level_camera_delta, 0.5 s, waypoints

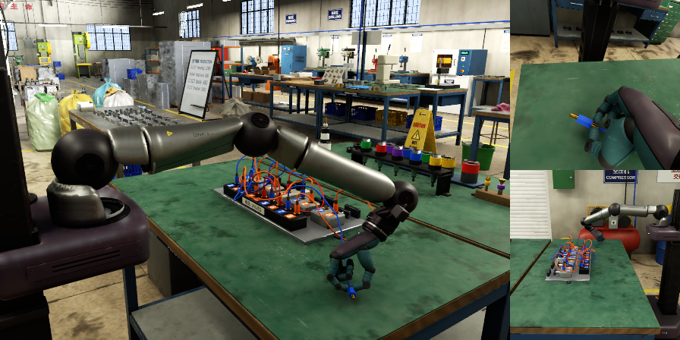R 200 495 786, -3 91 -40, -100 0 7, 0, tips 18 35 106, 19 55 108, 7 44 67, -10 41 61, -21 40 55. Base. Camera 510, 0 27 96, 100 0 0

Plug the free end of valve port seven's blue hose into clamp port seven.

R498484510507505499500t501507497i501493497m500500500r500500500l500500500 B500500500
